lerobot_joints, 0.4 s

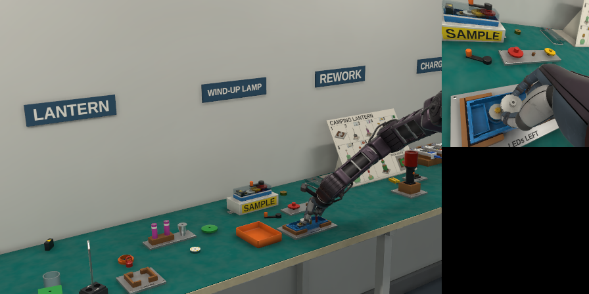R joints 14 67 -49 95 -164 75 -27, 398 -481 37, 41 -9 -91, -21 -98 0, 16, tips 13 20 104, 13 60 105, 5 38 53, -9 36 47, -18 35 43. Torso joints 752. Base. Camera 710 1189 737, -2 -97 -25, -100 3 -3
{"j1.pos": 13.8, "j2.pos": 67.0, "j3.pos": -48.5, "j4.pos": 94.9, "j5.pos": -164.0, "j6.pos": 74.9, "j7.pos": -26.9, "grip.pos": 20, "thumb_x.pos": 12.7, "thumb_y.pos": 20.1, "thumb_z.pos": 104.3, "index_x.pos": 13.1, "index_y.pos": 59.7, "index_z.pos": 104.9, "middle_x.pos": 5.2, "middle_y.pos": 37.6, "middle_z.pos": 52.6, "ring_x.pos": -8.6, "ring_y.pos": 35.6, "ring_z.pos": 47.0, "little_x.pos": -18.3, "little_y.pos": 34.8, "little_z.pos": 42.5, "t1.pos": 751.7, "forward.pos": 0.0, "left.pos": 0.0, "turn_left.pos": 0.0}

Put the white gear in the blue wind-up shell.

{"j1.pos": 16.3, "j2.pos": 67.0, "j3.pos": -52.5, "j4.pos": 93.8, "j5.pos": -163.8, "j6.pos": 74.0, "j7.pos": -25.3, "grip.pos": 1, "thumb_x.pos": 13.8, "thumb_y.pos": 35.1, "thumb_z.pos": 100.4, "index_x.pos": 14.7, "index_y.pos": 45.5, "index_z.pos": 101.0, "middle_x.pos": 5.2, "middle_y.pos": 37.6, "middle_z.pos": 52.6, "ring_x.pos": -8.7, "ring_y.pos": 35.8, "ring_z.pos": 46.7, "little_x.pos": -17.7, "little_y.pos": 34.1, "little_z.pos": 43.3, "t1.pos": 751.8, "forward.pos": 0.2, "left.pos": 0.0, "turn_left.pos": 0.0}
